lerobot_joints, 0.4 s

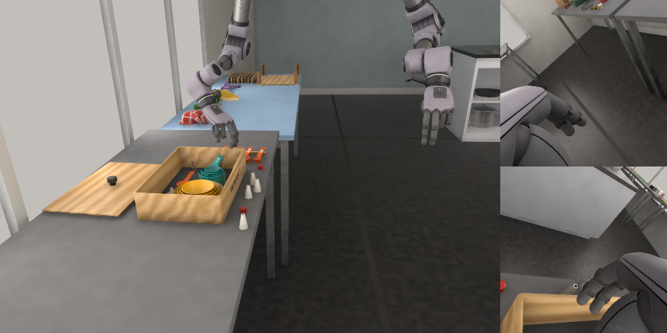R joints -18 14 102 49 -69 -69, 296 -246 129, -2 2 -100, 44 90 0, 64, tips 15 7 124, 24 86 126, 5 86 125, -11 40 65, -27 38 59. L joints -30 31 112 17 -43 16, 331 400 210, 0 -1 -100, -100 0 0, 96, tips 15 10 123, 26 -104 125, 5 -104 125, -11 -40 66, -27 -38 59. Torso joints 789. Base. Camera 1503 261 573, -87 -30 -38, -31 95 -4
{"right_j1.pos": -17.8, "right_j2.pos": 14.0, "right_j3.pos": 101.6, "right_j4.pos": 48.8, "right_j5.pos": -68.7, "right_j6.pos": -69.2, "right_grip.pos": 67, "right_thumb_x.pos": 15.0, "right_thumb_y.pos": 6.8, "right_thumb_z.pos": 124.3, "right_index_x.pos": 24.0, "right_index_y.pos": 85.8, "right_index_z.pos": 125.5, "right_middle_x.pos": 5.0, "right_middle_y.pos": 86.1, "right_middle_z.pos": 124.7, "right_ring_x.pos": -11.4, "right_ring_y.pos": 40.4, "right_ring_z.pos": 65.1, "right_little_x.pos": -27.1, "right_little_y.pos": 37.7, "right_little_z.pos": 58.8, "left_j1.pos": -30.2, "left_j2.pos": 31.0, "left_j3.pos": 111.8, "left_j4.pos": 17.4, "left_j5.pos": -43.1, "left_j6.pos": 16.5, "left_grip.pos": 100, "left_thumb_x.pos": 14.6, "left_thumb_y.pos": 10.5, "left_thumb_z.pos": 123.3, "left_index_x.pos": 25.8, "left_index_y.pos": -104.0, "left_index_z.pos": 124.9, "left_middle_x.pos": 5.0, "left_middle_y.pos": -103.9, "left_middle_z.pos": 125.3, "left_ring_x.pos": -11.3, "left_ring_y.pos": -40.3, "left_ring_z.pos": 66.2, "left_little_x.pos": -27.0, "left_little_y.pos": -37.6, "left_little_z.pos": 59.1, "t1.pos": 788.9, "forward.pos": 0.0, "left.pos": 0.0, "turn_left.pos": 0.0}

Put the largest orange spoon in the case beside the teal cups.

{"right_j1.pos": -36.6, "right_j2.pos": 11.6, "right_j3.pos": 110.9, "right_j4.pos": 44.1, "right_j5.pos": -52.5, "right_j6.pos": -63.4, "right_grip.pos": 67, "right_thumb_x.pos": 14.9, "right_thumb_y.pos": 6.9, "right_thumb_z.pos": 124.3, "right_index_x.pos": 24.4, "right_index_y.pos": 86.0, "right_index_z.pos": 125.5, "right_middle_x.pos": 5.0, "right_middle_y.pos": 85.9, "right_middle_z.pos": 124.7, "right_ring_x.pos": -11.4, "right_ring_y.pos": 40.2, "right_ring_z.pos": 66.3, "right_little_x.pos": -27.2, "right_little_y.pos": 37.6, "right_little_z.pos": 58.9, "left_j1.pos": -30.1, "left_j2.pos": 31.0, "left_j3.pos": 111.8, "left_j4.pos": 17.2, "left_j5.pos": -43.1, "left_j6.pos": 16.5, "left_grip.pos": 100, "left_thumb_x.pos": 14.8, "left_thumb_y.pos": 11.0, "left_thumb_z.pos": 123.4, "left_index_x.pos": 25.4, "left_index_y.pos": -104.2, "left_index_z.pos": 125.3, "left_middle_x.pos": 5.0, "left_middle_y.pos": -103.2, "left_middle_z.pos": 125.3, "left_ring_x.pos": -11.3, "left_ring_y.pos": -40.3, "left_ring_z.pos": 66.3, "left_little_x.pos": -27.1, "left_little_y.pos": -37.6, "left_little_z.pos": 59.2, "t1.pos": 788.9, "forward.pos": 0.0, "left.pos": 0.1, "turn_left.pos": 0.0}
